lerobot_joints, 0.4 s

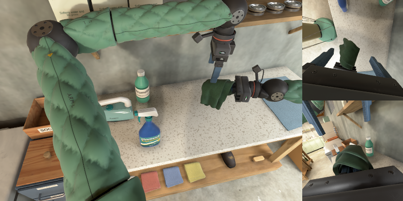R joints 89 67 -99 135 90 -1 173, 612 -89 316, 36 92 -14, 93 -36 -3, 5. L joints 108 25 -89 112 108 -92 -19, 624 -58 403, 0 0 -100, 96 -28 0, 110. Torso joints 756. Base. Camera 124 222 804, 68 -6 -73, -11 -99 -2
{"right_j1.pos": 88.7, "right_j2.pos": 67.2, "right_j3.pos": -99.0, "right_j4.pos": 135.4, "right_j5.pos": 90.1, "right_j6.pos": -1.2, "right_j7.pos": 173.4, "right_grip.pos": 5, "left_j1.pos": 108.3, "left_j2.pos": 25.3, "left_j3.pos": -88.7, "left_j4.pos": 111.8, "left_j5.pos": 108.0, "left_j6.pos": -92.3, "left_j7.pos": -19.1, "left_grip.pos": 100, "t1.pos": 755.8, "forward.pos": 0.0, "left.pos": 0.0, "turn_left.pos": 0.0}

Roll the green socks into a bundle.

{"right_j1.pos": 87.1, "right_j2.pos": 67.3, "right_j3.pos": -97.3, "right_j4.pos": 135.3, "right_j5.pos": 96.1, "right_j6.pos": -1.6, "right_j7.pos": 172.7, "right_grip.pos": 0, "left_j1.pos": 108.0, "left_j2.pos": 25.5, "left_j3.pos": -88.4, "left_j4.pos": 112.1, "left_j5.pos": 107.7, "left_j6.pos": -92.2, "left_j7.pos": -20.2, "left_grip.pos": 100, "t1.pos": 756.4, "forward.pos": 0.0, "left.pos": 0.0, "turn_left.pos": 0.0}
